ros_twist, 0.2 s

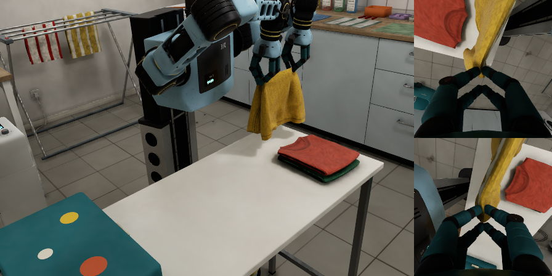R 260 59 270, -17 -1 -99, 98 3 -17, 0, tips 18 -8 131, 19 8 132, -19 6 132, -19 -3 132. L 295 224 269, -17 -1 -99, -98 -3 17, 0, tips 20 5 132, 19 -11 132, -19 -6 130, -19 3 131. Base. Camera 778 -1004 688, -51 72 -47, 83 55 -6

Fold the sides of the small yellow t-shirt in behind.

right_twist: {linear: {x: -0.002, y: -0.012, z: 0.001}, angular: {x: 0.00, y: 0.00, z: 0.00}}
right_gripper: {position: 0.000}
right_thumb: {thumb_x: 0.000, thumb_y: 0.000, thumb_z: 0.000}
right_index: {index_x: 0.000, index_y: 0.000, index_z: 0.000}
right_middle: {middle_x: 0.000, middle_y: 0.000, middle_z: 0.000}
right_ring: {ring_x: 0.000, ring_y: 0.000, ring_z: 0.000}
left_twist: {linear: {x: -0.002, y: -0.013, z: 0.003}, angular: {x: 0.02, y: 0.00, z: 0.00}}
left_gripper: {position: 0.000}
left_thumb: {thumb_x: 0.000, thumb_y: 0.000, thumb_z: 0.000}
left_index: {index_x: 0.000, index_y: 0.000, index_z: 0.000}
left_middle: {middle_x: 0.000, middle_y: 0.000, middle_z: 0.000}
left_ring: {ring_x: 0.000, ring_y: 0.000, ring_z: 0.000}
cmd_vel: {linear: {x: -0.004, y: -0.005}, angular: {z: -0.01}}
